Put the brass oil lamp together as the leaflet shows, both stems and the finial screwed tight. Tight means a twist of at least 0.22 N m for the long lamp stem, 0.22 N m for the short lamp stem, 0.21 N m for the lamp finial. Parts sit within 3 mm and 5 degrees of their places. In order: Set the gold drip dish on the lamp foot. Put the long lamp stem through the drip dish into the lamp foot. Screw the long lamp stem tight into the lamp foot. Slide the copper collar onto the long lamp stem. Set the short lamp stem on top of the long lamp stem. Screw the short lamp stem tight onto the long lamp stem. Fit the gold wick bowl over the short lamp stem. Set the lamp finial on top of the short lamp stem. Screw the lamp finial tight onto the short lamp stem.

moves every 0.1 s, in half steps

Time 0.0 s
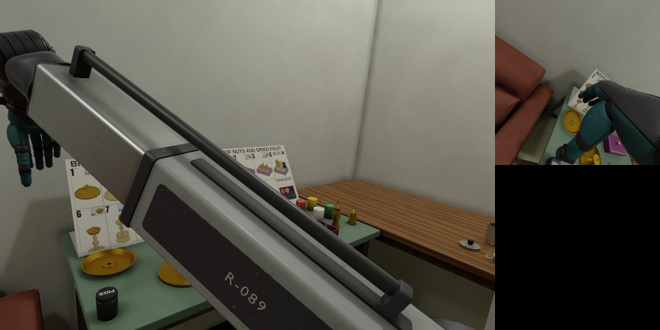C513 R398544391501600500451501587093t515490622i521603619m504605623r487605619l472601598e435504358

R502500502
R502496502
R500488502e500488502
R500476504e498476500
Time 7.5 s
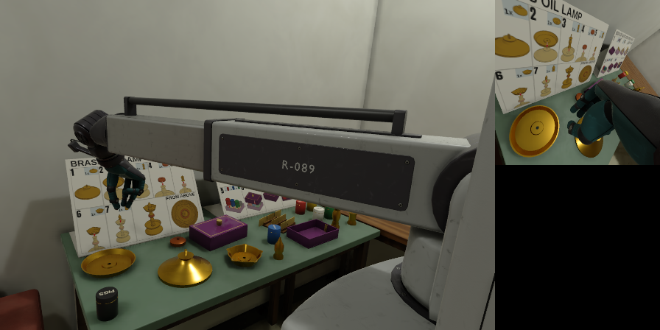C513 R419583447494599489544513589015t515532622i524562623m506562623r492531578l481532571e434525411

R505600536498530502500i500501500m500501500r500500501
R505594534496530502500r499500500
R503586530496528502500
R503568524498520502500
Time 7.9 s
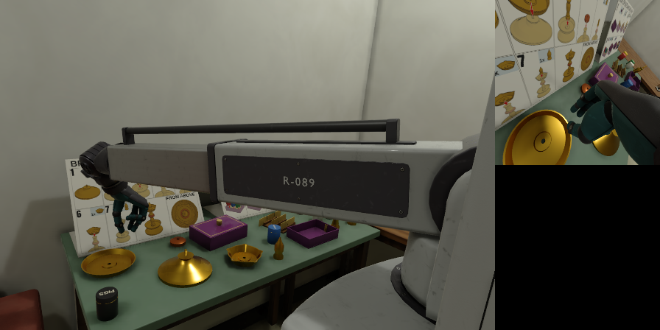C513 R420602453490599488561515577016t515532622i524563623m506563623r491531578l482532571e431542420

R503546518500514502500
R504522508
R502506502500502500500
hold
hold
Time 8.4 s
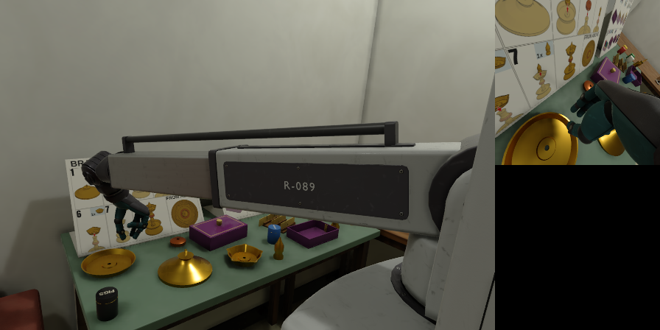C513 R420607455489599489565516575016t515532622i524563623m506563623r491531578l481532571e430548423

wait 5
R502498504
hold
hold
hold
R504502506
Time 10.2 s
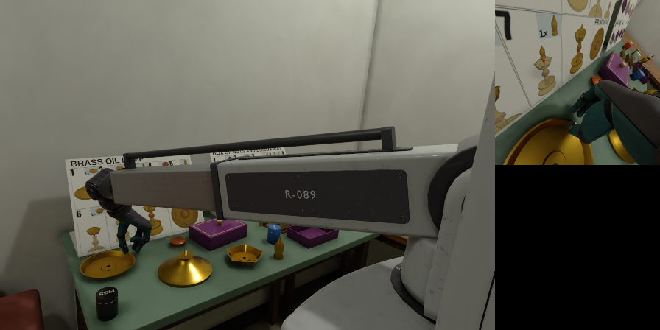C513 R421619457489599488565516574016t515532622i524563623m506563623r491531578l481532571e430559425

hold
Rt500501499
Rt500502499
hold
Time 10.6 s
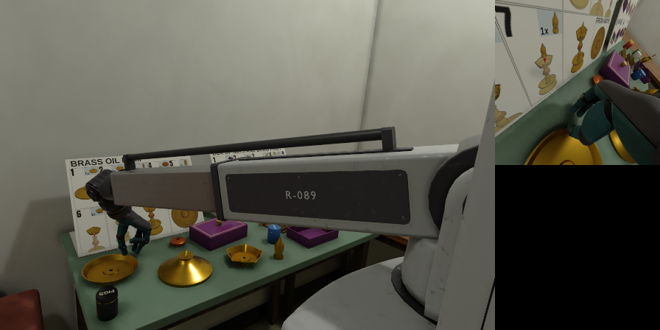C513 R420620456489599488565516574020t513528623i524563623m506563623r491531578l481532571e430559425

Rt503505499
R502502502t504506499
R502494502t504507498
R502482502t504508498
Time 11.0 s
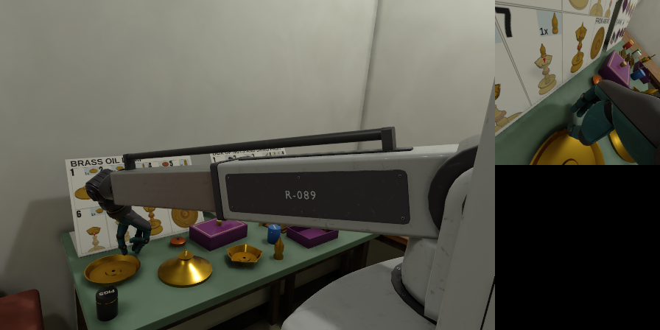C513 R421619456489599488565516574016t515531622i524563623m506563623r491531578l481532571e430559425

R504466500t504508498
R508456492t500500501
R515456479t499497501
R523466469
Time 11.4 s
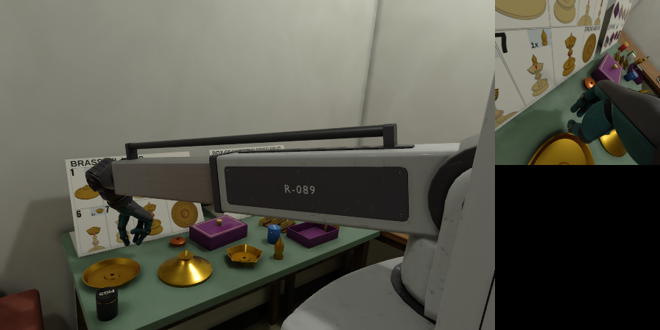C513 R423610453489599488565516574014t516533622i524563623m506563623r491531578l481532571e432552423

R521474467
R517480473t499499500
R512488486
hold
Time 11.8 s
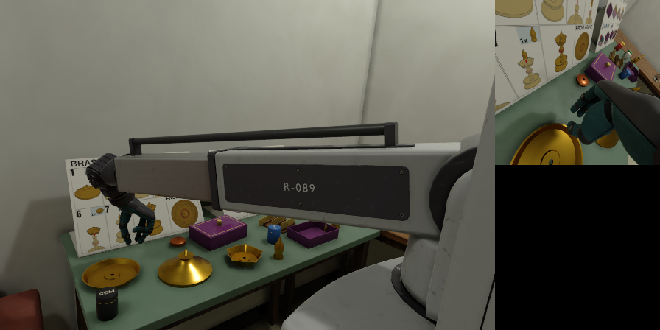C513 R426607448489599488565516574016t515532622i524563623m506563623r491531578l481532571e436548417

hold
hold
hold
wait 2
R504500490500492498500
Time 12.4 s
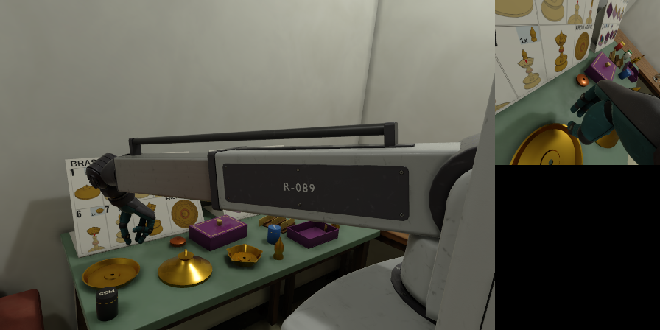C513 R426607449489599488565516574016t515532622i524563623m506563623r491531578l481532571e436548417

R505502482500486498500
R505510482500486500500
R504524488500490500500
R502540494
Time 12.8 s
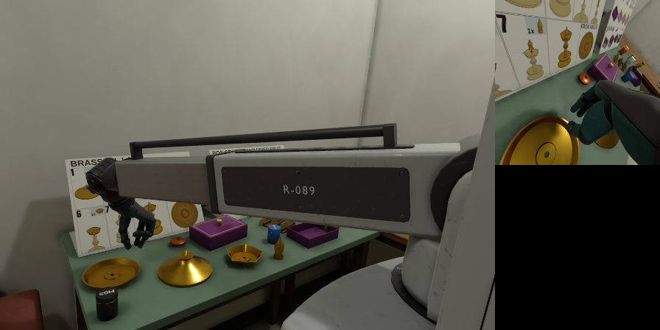C513 R427610445491599487559515580016t515532622i524563623m506563623r491531578l481532571e438550413

R500552498
R500548500
R500536502
R502520502
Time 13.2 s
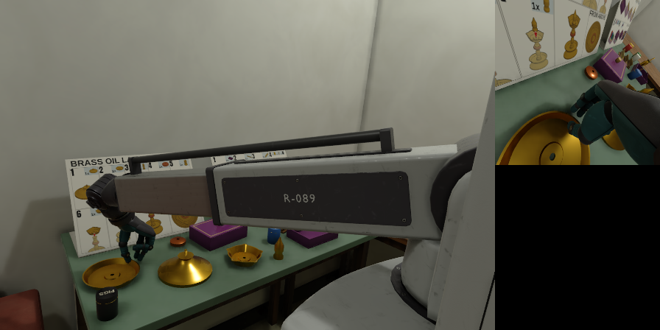C513 R427619444492599487558515580016t515532622i524563623m506563623r491531578l481532571e437559413

hold
hold
hold
R500510502
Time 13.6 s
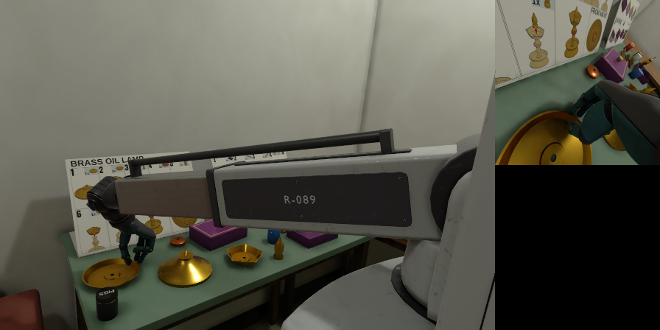C513 R427620445491599487558515580016t515532622i524563623m506563623r491531578l481532571e438559413

R500520502t500501500i500501500m500499500
R500518502t500505500i500498500m500496500
R502510500
Rt500504500i500498500m500497501
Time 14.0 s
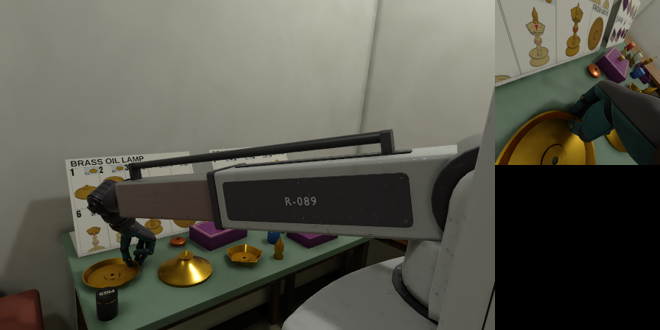C513 R427622445492599488558515580010t515535622i524561623m506559622r491531578l481532571e437561413

Rt500504500i500497499m500497500
Rt500504500i500495499m500496501
Rt500502500i500498499m500496500
Rt500498500i500501500m500496500
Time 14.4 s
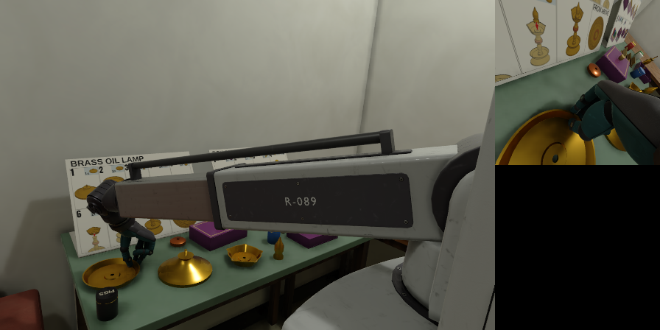C513 R427622444491599487558515580003t516537622i524557622m506554623r491531578l481532571e438561413

Ri500501500m500496500
Ri500502501m500501500
hold
Rm500502500
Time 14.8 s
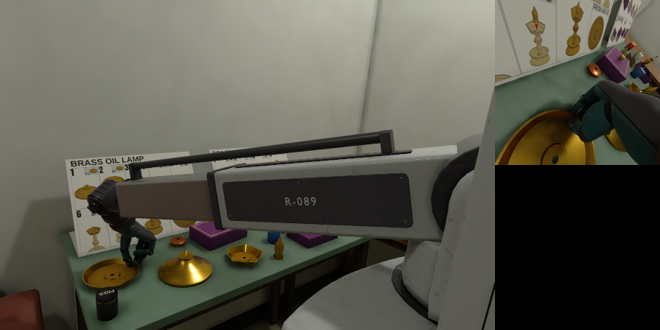C513 R427622445491599487558515580005t516536621i523559622m506554622r491531578l481532571e438561413

Ri500498500
Ri500496499
hold
Ri500496499
Ri500497499
Ri500497499
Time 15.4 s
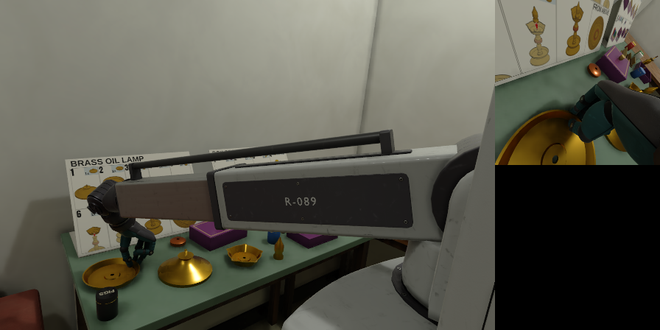C513 R427622445491599487558515580002t516536621i524554621m506554622r491531578l481532571e438561413

Rt500505499i500499500m500498499r500500499
Rt501515495i498495499m500493497r500499496l501500497
Rt503523489i497490496m499489494l502499496
R500508502t503524489i497488496m499488494r500499496
R500508502500500500500i498488495m499488493r500499496l502500496
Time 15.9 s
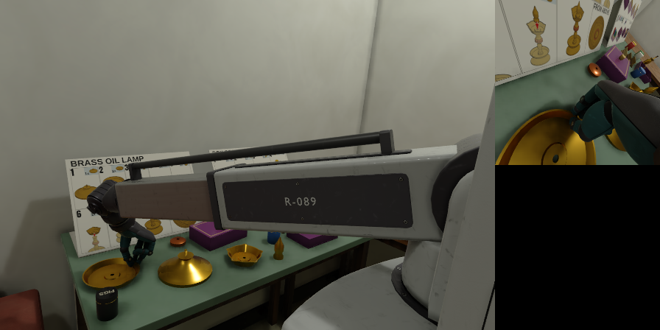C513 R427622444491599487558516580000t515540620i523553621m507552622r491531575l482531567e438561413

Rr500499496l502500496
Rm497488494r500499496l501499496
Rr500499496l501499496
R500504504494500504500
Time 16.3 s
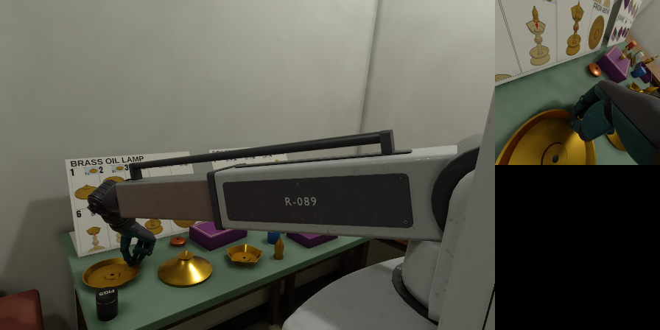C513 R427622444491599487558516580000t516540620i524552620m507552622r492529571l483530562e438561413

R502500504486500510500r500499496l501500497
R504496506479500517500r500499496l501500497
R504492506473500519500
R506488506471500521500i497490496m499488493r500500496l500501498
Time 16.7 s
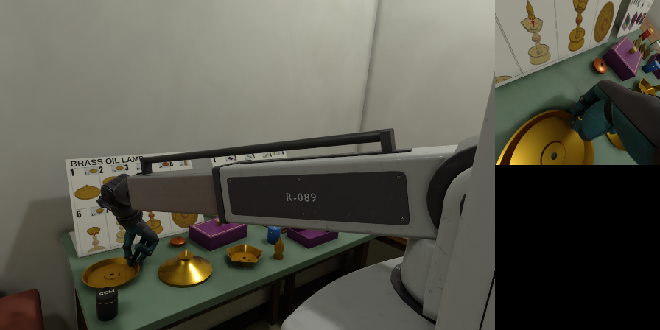C513 R427622444481594473556534576000t515540620i524552620m506552622r492528567l484530558e443559420

R506488506473500523500
R506488508473500523500
R504488506471500521500m503490494r500501497
R504490506471500521500
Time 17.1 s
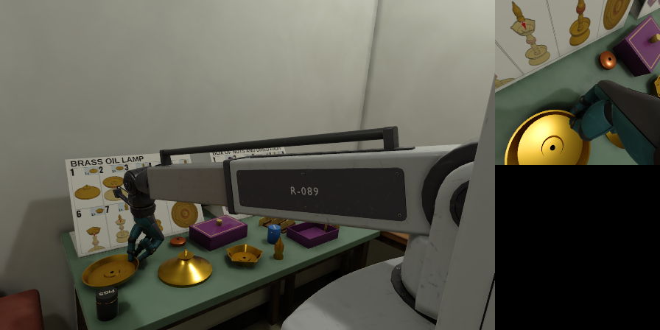C513 R427619444466582454548557567000t515540621i523552620m503551621r492529565l483531556e451556430

R504490506471500523500
R504488506471500523500
R506488506471500523500
R506490506471502521500t502523488m499491495
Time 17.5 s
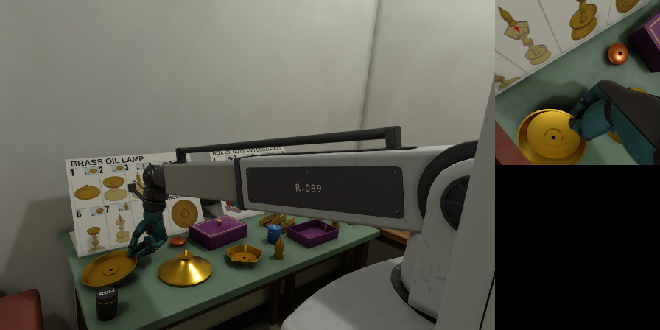C513 R427617445456567440539574554000t516539621i523551620m506551621r492529564l483531556e458557441

R504492506473502521500
R504492506478500515500
hold
hold
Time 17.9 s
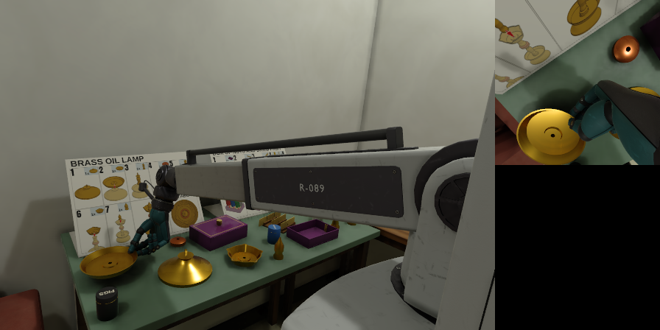C513 R427615445448550431530586540000t516538622i523551620m507551621r492529564l483531556e463559448

R502498500498500502500
hold
Rt502525487i498492497
R500492502
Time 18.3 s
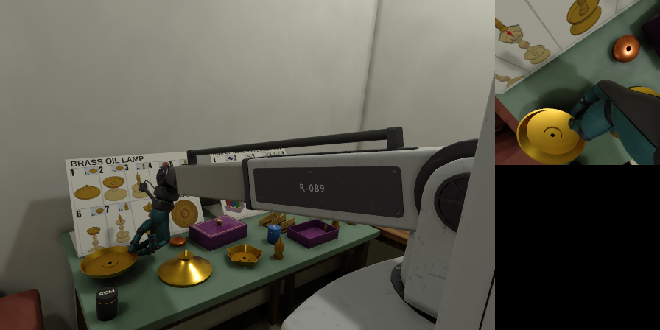C513 R427615445448550431530587540000t516538622i523551620m507551621r492529564l483531556e463559448

R500478500
R510464500500504502500
R526456497500510502500
R542454497498518500500
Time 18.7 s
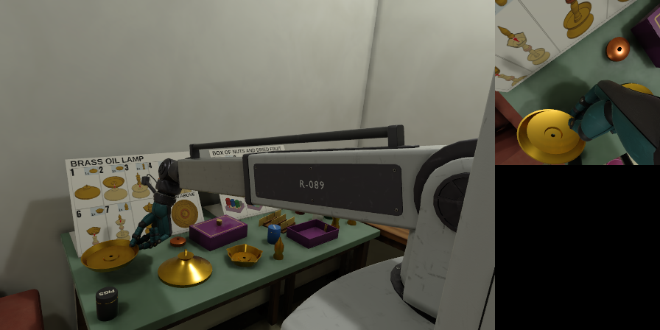C513 R429608445446550433531587540000t516538622i524550620m507551621r492529564l483531556e466553446

R556458494498526500500
R566466494498532502500i498494498m498491496
R568470494498532502500
R570474492498532500500
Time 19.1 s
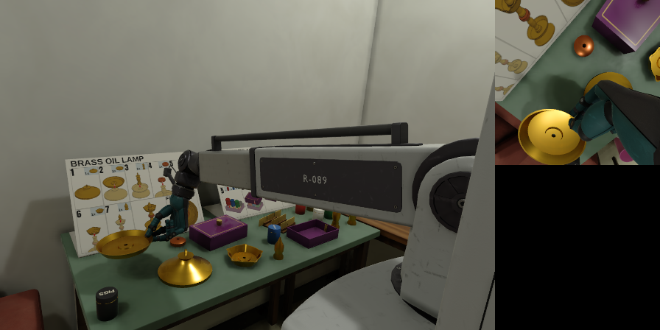C513 R441601444432550446539587532000t516538622i523551620m506551621r492529564l483531556e481547440

R570480492498534500500
R572484492498536502500
R574488492500536502500
R576494489500536500500
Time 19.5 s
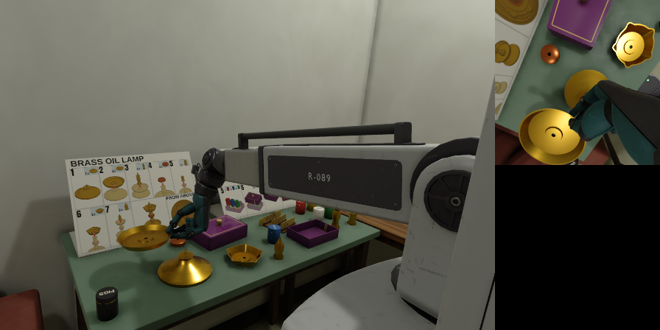C513 R456597443420550465545587520000t516538622i523551620m505551621r492529564l483531556e498543430

R576498489498536500500
R576500491498538500500
R576504491498538500500
R568508490500534500500t502526486m500492496
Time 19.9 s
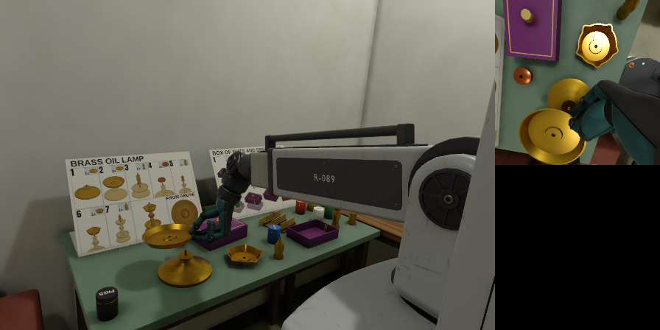C513 R472597441414550488549587506000t516538622i523551620m505551621r492529564l483531556e513543420

R558510492500530500500
R540514497500522500500
R520520499
R506518500
